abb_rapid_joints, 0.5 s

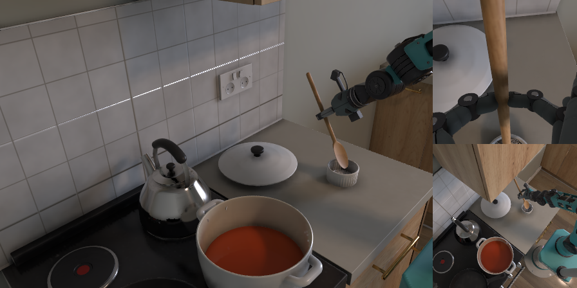R joints 9 11 130 -4 -11 84, 515 -60 181, 76 -6 -64, -6 -100 2, 5, tips 0 -12 107, 19 73 119, 0 7 109, -19 65 122. Camera -37 840 693, 65 -57 -50, -68 -73 -5
MoveAbsJ [9.4,10.5,130.4,-4.1,-10.6,84.4], vmax, fine, tool0;
g_MoveTo 4.5;
Set_thumb [0.0,-12.5,106.7];
Set_index [19.3,72.5,119.1];
Set_middle [0.0,6.9,108.5];
Set_ring [-19.3,65.2,122.1];

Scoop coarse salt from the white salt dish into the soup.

MoveAbsJ [8.3,16.7,131.0,-3.1,-16.8,84.7], vmax, fine, tool0;
g_MoveTo 0.0;
Set_thumb [0.0,2.2,96.7];
Set_index [19.3,74.4,117.8];
Set_middle [0.0,-18.1,87.4];
Set_ring [-19.3,64.8,122.2];
